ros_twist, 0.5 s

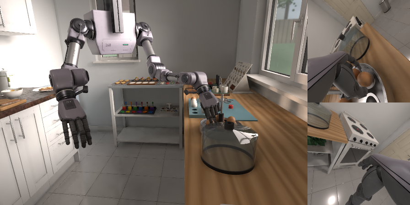R 592 -425 986, 0 0 -100, 100 0 0, 96, tips 15 -12 123, 26 105 124, 5 106 125, -16 106 122, -40 102 103. L 689 174 924, 15 21 -97, -85 53 -1, 33, tips 15 -13 124, 23 -80 126, 5 -43 74, -11 -40 66, -27 -37 59. Base. Camera 1246 -578 1276, -78 57 -27, 60 80 -4

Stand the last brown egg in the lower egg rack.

right_twist: {linear: {x: 0.000, y: 0.000, z: 0.000}, angular: {x: 0.00, y: 0.00, z: 0.00}}
right_gripper: {position: 0.096}
right_thumb: {thumb_x: 0.000, thumb_y: 0.000, thumb_z: 0.000}
right_index: {index_x: 0.000, index_y: 0.000, index_z: 0.000}
right_middle: {middle_x: 0.000, middle_y: 0.000, middle_z: 0.000}
right_ring: {ring_x: 0.000, ring_y: 0.000, ring_z: 0.000}
right_little: {little_x: 0.000, little_y: 0.000, little_z: 0.000}
left_twist: {linear: {x: -0.142, y: 0.043, z: 0.062}, angular: {x: -0.05, y: 0.04, z: -0.22}}
left_gripper: {position: 0.033}
left_thumb: {thumb_x: 0.000, thumb_y: 0.000, thumb_z: 0.000}
left_index: {index_x: 0.000, index_y: 0.000, index_z: 0.000}
left_middle: {middle_x: 0.000, middle_y: 0.000, middle_z: 0.000}
left_ring: {ring_x: 0.000, ring_y: 0.000, ring_z: 0.000}
left_little: {little_x: 0.000, little_y: 0.000, little_z: 0.000}
cmd_vel: {linear: {x: 0.000, y: 0.000}, angular: {z: 0.000}}
